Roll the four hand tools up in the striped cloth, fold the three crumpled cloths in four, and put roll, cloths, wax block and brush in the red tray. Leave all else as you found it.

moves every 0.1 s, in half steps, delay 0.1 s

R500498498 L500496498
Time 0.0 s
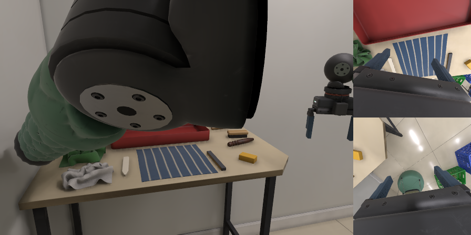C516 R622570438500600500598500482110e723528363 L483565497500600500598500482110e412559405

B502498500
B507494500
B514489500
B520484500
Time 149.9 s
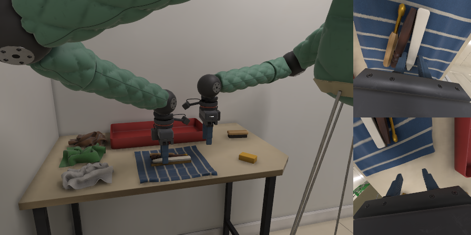C516 R532589483500600500489500599052e640518545 L491599461500600500520500402021e438490359

hold
hold
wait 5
L502488500
L500478500e497488508
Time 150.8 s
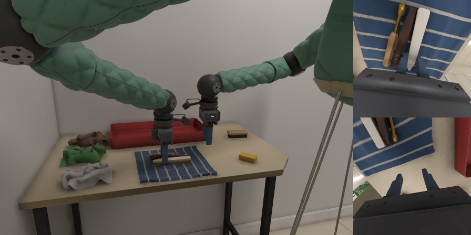C516 R532589483500600500489500599052e640518545 L491599460500600500520500402021e438490359

L498468500
L494464497
L480466496
L464474498
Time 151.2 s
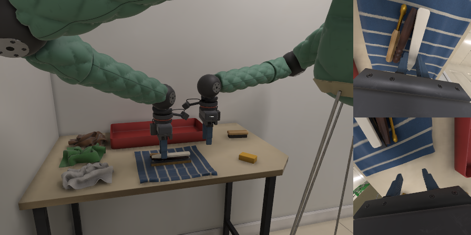C516 R532589483500600500489500599052e640518545 L489593460500600500520500402021e437486357

L442484496
R500498500 L428490493
R485498495500502500500 L422494494500498500500
R468498488500504500500e459502491 L420494494e496484487
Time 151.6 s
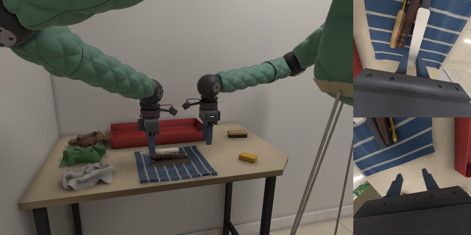C516 R531589483500600500489500599052e639518545 L475590459500600500520500402021e436482350

R447502478500504500500 L420494494e496482489
R431502475500504500497 L422494494
R425502474500506500500 L438496495
R425502474500506500500 L458494496
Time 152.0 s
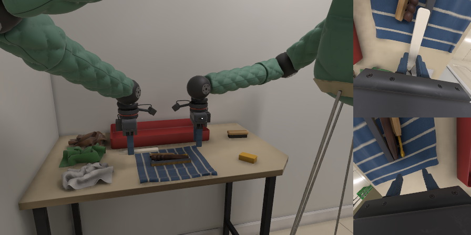C516 R518590478500600500493500600049e625520540 L457590458500600500520500402021e435478346

R426502472500506502500 L480494498
R427502475500506502500
R441508479e435504468
R454514484500502502500
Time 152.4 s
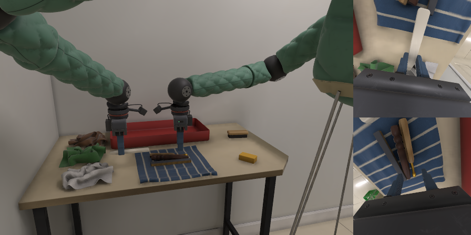C516 R501592473500600499497501600049e610522533 L453590458500600500520500402021e435478346

R473514491
R489514496
R498506500
R502500500
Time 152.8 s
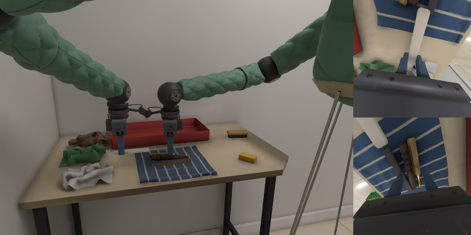C516 R495596471500600499498501600049e607523530 L453590458500600500520500402021e435478346

hold
hold
R492508501502500500497
R483516503
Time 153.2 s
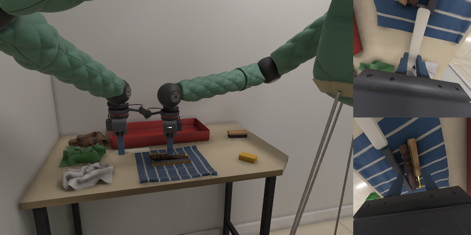C516 R494597471500600500498500600049e606524529 L453590458500600500520500402021e435478346

R487516502
R498514500
R504512499
R504510499
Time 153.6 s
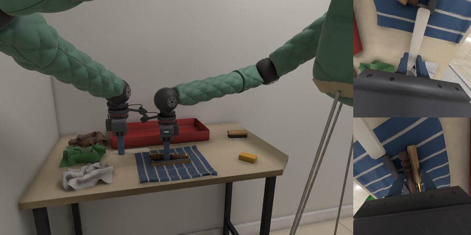C516 R493601472500600500498500600046e605525528 L453590458500600500520500402021e435478346

hold
hold
hold
hold
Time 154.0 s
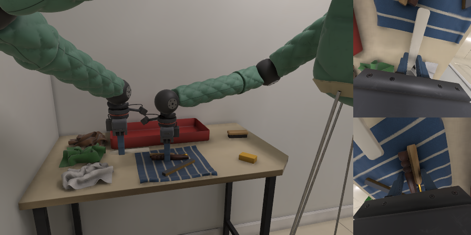C516 R493601472500600500498500600046e605525527 L453590458500600500520500402021e435478346

R502498500500500500495
hold
hold
R502496498500500500494
hold
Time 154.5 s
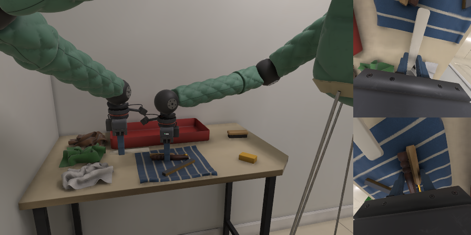C516 R492602472500600500498500600038e604525527 L453590458500600500520500402021e435478346

hold
hold
R502496498500500500495
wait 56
R504494501
R504492499500498500500
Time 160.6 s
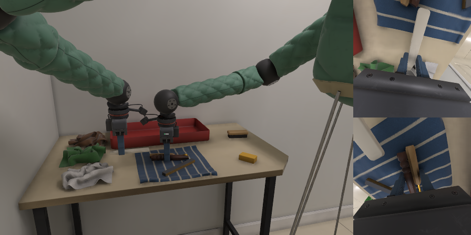C516 R493601471500600500498500600038e604525527 L453590458500600500520500402021e435478346

R502492498500492500500
R502494498500488500500
R502496498500484500500
R503496496500482502500
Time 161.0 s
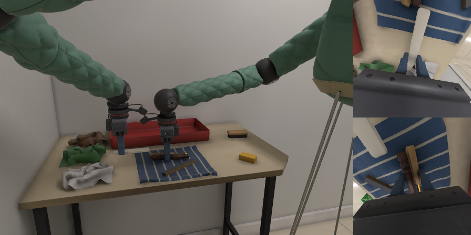C516 R493601471500600500489500599038e604524528 L453590458500600500520500402021e435478346

R503496496500484502500
R502498498500486500500
R502498498500490500500
R502498498
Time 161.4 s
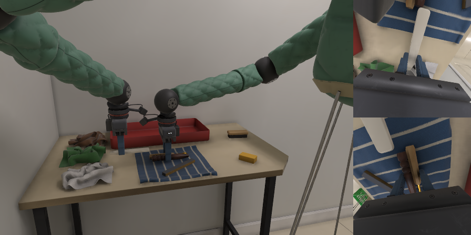C516 R492601471500600500479500598038e603523528 L453590458500600500520500402021e435478346

R502500500500498500500
R502500500
hold
R504498501
hold
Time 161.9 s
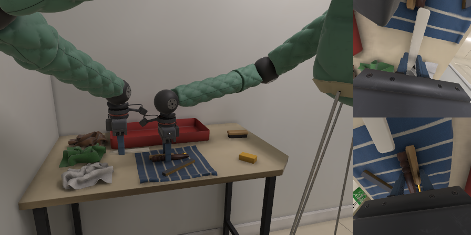C516 R492601471500600500478500598038e603523528 L453590458500600500520500402021e435478346

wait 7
R502496498500500500510
R502496498500500500507
hold
hold
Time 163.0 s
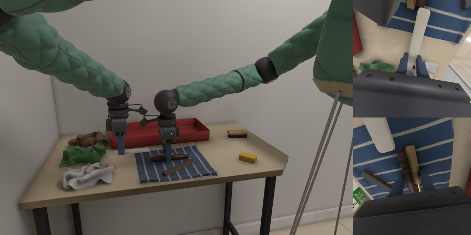C516 R492601471500600500478500598045e603523528 L453590458500600500520500402021e435478346

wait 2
R502492500
R502486500
R504480501
R504474499e487488502
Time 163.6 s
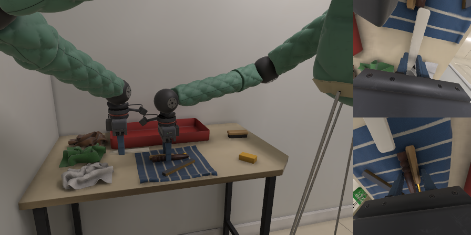C516 R492600471500600500478500598045e603523529 L453590458500600500520500402021e435478346

R502470498e487486504
R502468498e489488502
R513472498500498500497
R529476497500496500500
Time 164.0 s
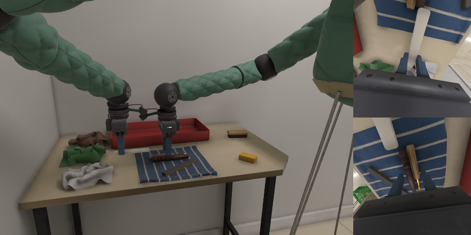C516 R493594471500600500478500598045e603519531 L453590458500600500520500402021e435478346

R552482495500494500495
R574486495500490500500
R585490493500488500497 L512496502
R589492494500486500500 L527496509
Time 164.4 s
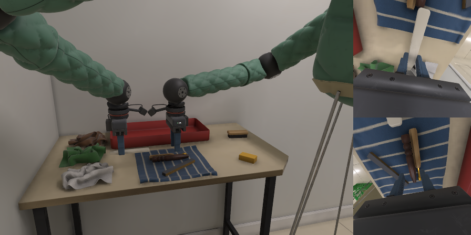C516 R505591470500600500472500596037e614519537 L453590458500600500520500402021e435478346

R589492494498486500500 L546498514
R587492493498488500500e552490526 L564500520
R589492492500488498495 L575500526
R589490492500486498500 L579500526e505518554
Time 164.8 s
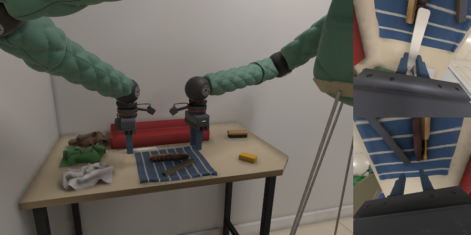C516 R524589468499600500463500593032e627517543 L464590461500600500520500402021e435481352

R578492494500488500500 L579500526e506516556
R560494495500490500500 L577500526e508520554
R537494497 L571504521e509522550
R517496497 L560510517
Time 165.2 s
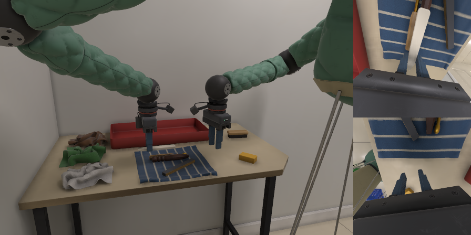C516 R539588467499600500455500589032e636515546 L481591467500600500521500402021e437484362

L543512512
L527514507
R502498500 L512508502
L506502499
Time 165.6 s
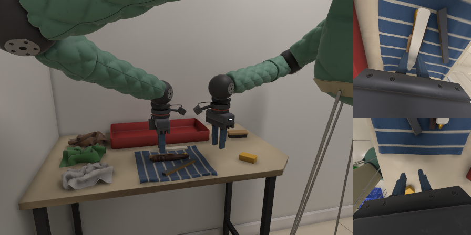C516 R540588467500600500455500589032e636515546 L488594470500600500520500402021e438487366

hold
hold
hold
L502506498
L502512498
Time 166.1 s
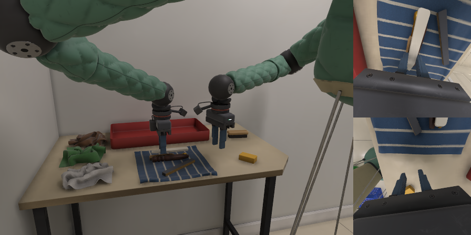C516 R540588467500600500455500589032e637515546 L489594470500600500520500402021e438488366

L502510498
hold
L502500498
L502500500
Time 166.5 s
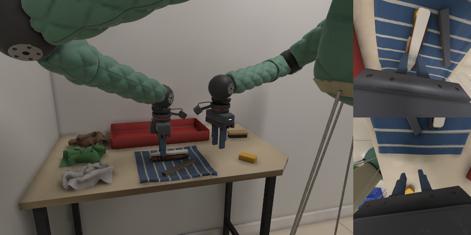C516 R540588467500600500455500589032e637515546 L488597470500600500520500402021e438489366

L502500500
hold
hold
hold
L504496499500500500510
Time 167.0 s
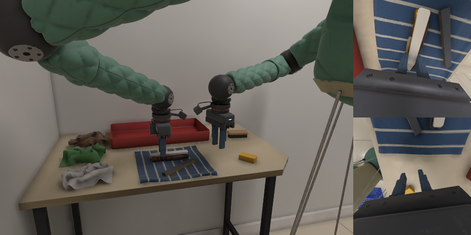C516 R540588467500600500455500589032e637515546 L488597470500600500520500402021e438489366

L502496498500500500506
hold
hold
hold
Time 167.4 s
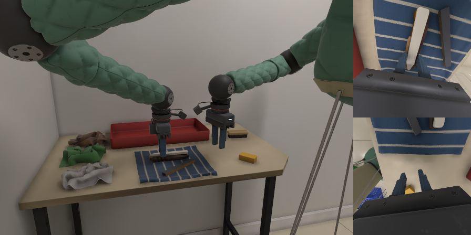C516 R540588467500600500455500589032e637515546 L488597469500600500520500402027e438489366

L504496501
hold
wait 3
L502492498
L502482498
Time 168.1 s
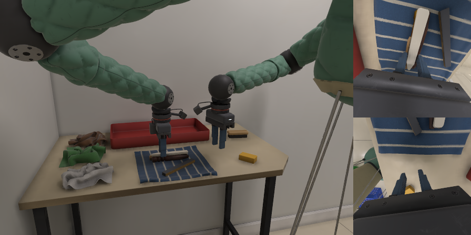C516 R540588467500600500455500589032e637515546 L489597470500600500520500402027e438489366

L502476500
L502474500
L498478500500500500503
L489482502
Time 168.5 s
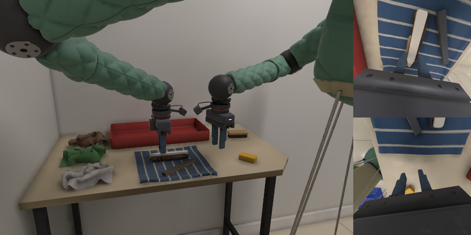C516 R540588467500600500455500589032e637515546 L488592470500600500520500402027e438487365

L479482506500500500503
L468478510
L461478513
L456482517e498486512
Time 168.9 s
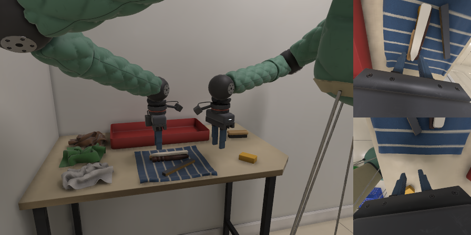C516 R540588467500600500455500589032e637515546 L482589471500600500520500402032e437484364

L454490520e499488518
L449496525
L448500527500498502504
L449500525
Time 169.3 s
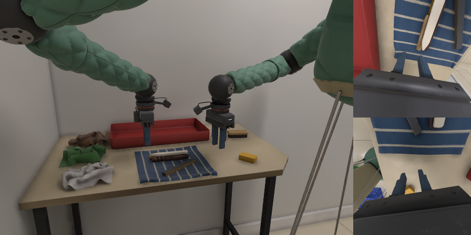C516 R540588467500600500455500589032e637515546 L471588476500600500521500402032e436482366

L453500522
L464500518
L480498511
L493496503
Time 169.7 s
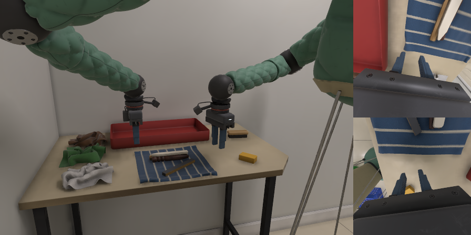C516 R540588467500600500455500589032e637515546 L461588481500600500521500402036e437482368

hold
hold
R490500498500494500500
R476502496500490500497
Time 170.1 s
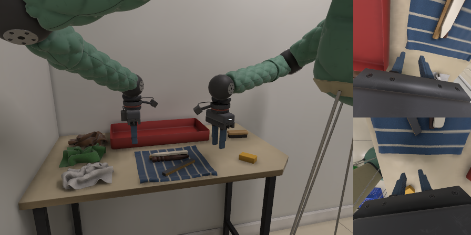C516 R540588467500600500454500589032e636515546 L461588481500600500521500402036e436482368

R461504493500484500500
R450504493500480500500
R447504492500480500500
R449504491500480502500
